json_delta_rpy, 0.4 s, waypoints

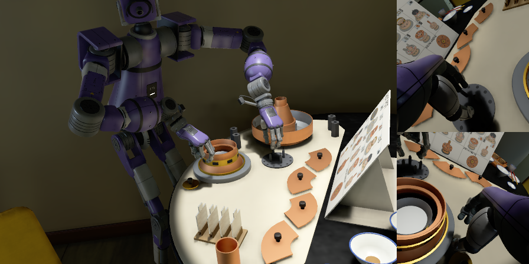R 371 -58 106, -3 11 -99, 98 20 0, 38, tips 15 20 124, 24 73 125, 7 73 125, -10 40 66. L 485 197 82, -2 -3 -100, -92 39 0, 37, tips 15 -21 124, 23 -73 125, 7 -73 125, -10 -40 66. Base. Camera 1248 -812 712, -70 60 -40, 69 71 -14

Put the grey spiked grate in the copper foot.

{"right": {"position": {"x": 16.1, "y": -10.2, "z": -5.3}, "rotation": {"roll": -3.7, "pitch": -1.2, "yaw": 16.4}, "thumb": {"thumb_x": -0.1, "thumb_y": 0.1, "thumb_z": 0.0}, "middle": {"middle_x": 0.0, "middle_y": -0.5, "middle_z": 0.0}, "ring": {"ring_x": 0.0, "ring_y": 0.3, "ring_z": -0.4}}, "left": {"position": {"x": 16.3, "y": 9.6, "z": -7.1}, "rotation": {"roll": 1.3, "pitch": -0.8, "yaw": -2.2}, "grip": 0.39, "thumb": {"thumb_x": -0.2, "thumb_y": -0.1, "thumb_z": 0.0}, "index": {"index_x": 0.6, "index_y": 0.7, "index_z": 0.1}, "middle": {"middle_x": 0.0, "middle_y": -0.1, "middle_z": 0.0}, "ring": {"ring_x": 0.0, "ring_y": 0.0, "ring_z": 0.1}}, "base": {"forward": -0.2, "left": -0.2, "turn_left": 0.0}}
